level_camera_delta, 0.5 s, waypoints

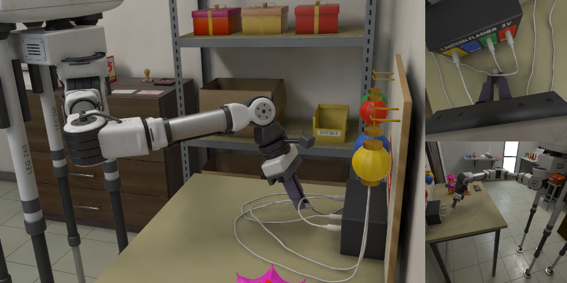R 170 472 888, 38 91 -17, -43 1 -90, 11. Base. Camera 1341, -2 34 94, 100 5 0

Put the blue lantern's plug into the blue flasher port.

R562516517500489499489 B500500500
